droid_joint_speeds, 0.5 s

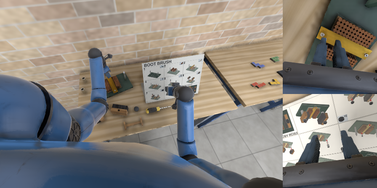R joints -20 5 121 0 -86 0, 541 -47 148, 60 22 -77, -34 94 0, 48. L joints 26 28 85 5 -107 125, 567 431 89, 13 -3 -99, -51 -86 -4, 18. Torso joints 709. Base. Head 17 59. Camera 95 20 769, 49 15 -86, 29 -96 0

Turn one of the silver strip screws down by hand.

[0.00, 0.00, 0.00, 0.00, 0.00, 0.00, 0.48, -0.04, 0.23, -0.50, -0.15, 0.08, 1.21, 0.80, 0.000, 0.000, 0.000, 0.000, 0.00, 0.00]
